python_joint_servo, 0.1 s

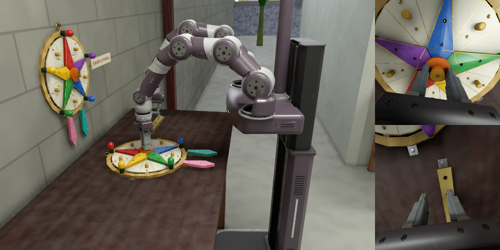R joints 7 39 29 76 0 35 92, 507 -240 93, 0 0 -100, 99 -14 0, 39. L joints -17 46 29 69 0 35 42, 505 50 62, 0 0 -100, -42 91 0, 36. Torso joints 784. Base. Camera 254 1251 642, 5 -93 -37, -100 -5 -2
right.servo_j([0.114, 0.688, 0.499, 1.332, 0.002, 0.618, 1.598])
right.gripper.move(0.039)
left.servo_j([-0.303, 0.800, 0.508, 1.210, -0.001, 0.617, 0.741])
left.gripper.move(0.036)
torso.move(0.784)
base.move(0.000, 0.000, 0.000)

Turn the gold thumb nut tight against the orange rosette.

left.servo_j([-0.301, 0.798, 0.509, 1.212, 0.007, 0.614, 1.184])
